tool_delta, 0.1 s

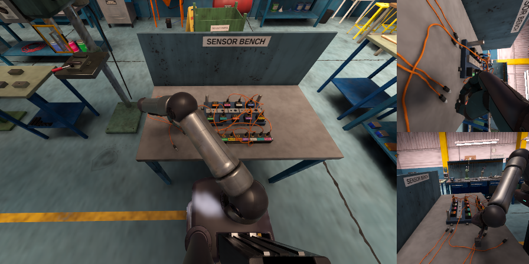R -115 678 491, 45 78 -43, 69 0 73, 10, tips 15 29 124, 16 65 125, 7 43 74, -10 40 66, -22 39 59. Base. Head 0 57. Camera 764, 0 84 54, 100 0 0

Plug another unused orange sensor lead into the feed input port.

R520496522495488495500t500500500i500501500m500500500r500500500l500500500 B500500500
